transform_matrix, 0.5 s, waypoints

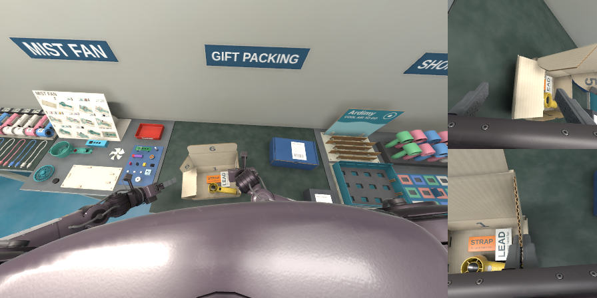R 379 -101 965, 54 0 -84, 0 -100 0, 2. L 350 239 947, 50 -58 -64, -2 -75 66, 103. Base. Head -6 60. Camera 119 -5 1640, 49 -5 -87, -10 -99 0
right matrix: 0.842 -0.004 0.540 0.379 -0.004 -1.000 0.000 -0.101 0.540 -0.002 -0.842 0.965; gripper: 0.002
left matrix: 0.866 -0.022 0.499 0.350 0.316 -0.750 -0.582 0.239 0.387 0.661 -0.642 0.947; gripper: 0.103
base: 0.000 0.000 0.000
head: -0.100 1.051

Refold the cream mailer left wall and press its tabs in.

right matrix: 0.840 -0.005 0.543 0.379 -0.009 -1.000 0.005 -0.101 0.542 -0.009 -0.840 0.965; gripper: 0.000
left matrix: 0.927 0.008 0.376 0.366 0.324 -0.524 -0.788 0.224 0.190 0.852 -0.488 0.892
head: -0.099 1.050
